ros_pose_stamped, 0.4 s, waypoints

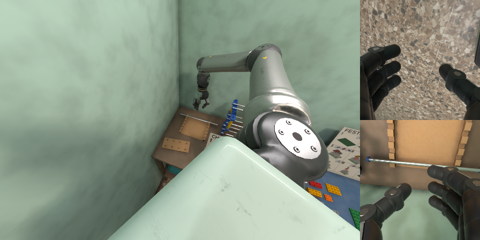R 476 -575 990, -5 -4 -100, 81 59 -6, 21, tips 0 -20 145, 23 18 147, 0 18 147, -23 18 146. L -193 315 524, -32 25 -91, 50 -77 -39, 50, tips 0 34 145, 23 -33 147, 0 -33 147, -23 -33 147. Base. Head -41 52. Camera 109 -52 1615, 47 -41 -78, -66 -75 0
right_pose: {position: {x: 0.4764, y: -0.5749, z: 0.9896}, orientation: {x: -0.454, y: -0.891, z: 0.027, w: 0.014}}
right_gripper: {position: 0.0208}
right_thumb: {thumb_x: 0.0000, thumb_y: -0.0203, thumb_z: 0.1450}
right_index: {index_x: 0.0230, index_y: 0.0183, index_z: 0.1468}
right_middle: {middle_x: 0.0000, middle_y: 0.0182, middle_z: 0.1470}
right_ring: {ring_x: -0.0230, ring_y: 0.0182, ring_z: 0.1462}
left_pose: {position: {x: -0.1933, y: 0.3148, z: 0.5244}, orientation: {x: -0.934, y: -0.290, z: 0.120, w: 0.173}}
left_gripper: {position: 0.0498}
left_thumb: {thumb_x: 0.0000, thumb_y: 0.0345, thumb_z: 0.1448}
left_index: {index_x: 0.0230, index_y: -0.0331, index_z: 0.1466}
left_middle: {middle_x: 0.0000, middle_y: -0.0331, middle_z: 0.1466}
left_ring: {ring_x: -0.0230, ring_y: -0.0331, ring_z: 0.1466}
base: {forward: 0.0000, left: 0.0000, turn_left: 0.000}
head: {pan: -0.722, tilt: 0.901}

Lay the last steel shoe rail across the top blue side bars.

right_pose: {position: {x: 0.4828, y: -0.5821, z: 0.9436}, orientation: {x: -0.192, y: -0.981, z: 0.015, w: 0.001}}
right_gripper: {position: 0.0205}
right_thumb: {thumb_x: 0.0000, thumb_y: -0.0204, thumb_z: 0.1449}
right_index: {index_x: 0.0230, index_y: 0.0186, index_z: 0.1468}
right_middle: {middle_x: 0.0000, middle_y: 0.0182, middle_z: 0.1469}
right_ring: {ring_x: -0.0230, ring_y: 0.0180, ring_z: 0.1462}
left_pose: {position: {x: -0.1929, y: 0.3158, z: 0.5239}, orientation: {x: -0.934, y: -0.289, z: 0.121, w: 0.169}}
left_gripper: {position: 0.0500}
left_thumb: {thumb_x: 0.0000, thumb_y: 0.0348, thumb_z: 0.1449}
left_index: {index_x: 0.0230, index_y: -0.0333, index_z: 0.1467}
left_middle: {middle_x: 0.0000, middle_y: -0.0333, middle_z: 0.1467}
left_ring: {ring_x: -0.0230, ring_y: -0.0333, ring_z: 0.1467}
base: {forward: 0.0000, left: 0.0000, turn_left: 0.001}
head: {pan: -0.721, tilt: 0.900}
